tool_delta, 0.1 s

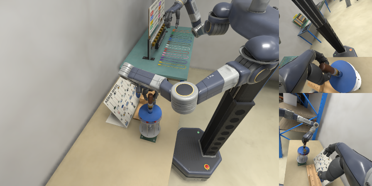R 202 381 993, -3 91 -42, -82 -26 -50, 56, tips 15 11 124, 24 82 125, 7 82 126, -10 40 66, -21 39 60. L 39 628 587, 0 100 0, -96 0 -29, 24, tips 15 -27 124, 24 -67 126, 6 -67 125, -10 -43 56, -22 -42 51. Base. Camera 1753, -3 71 71, 100 4 0

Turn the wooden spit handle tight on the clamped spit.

R500500500500500500500t500500500i500500500m500500500r500500499l500500500 L500501500499500496487t500501500i500499500m500499500r500500500l500500500
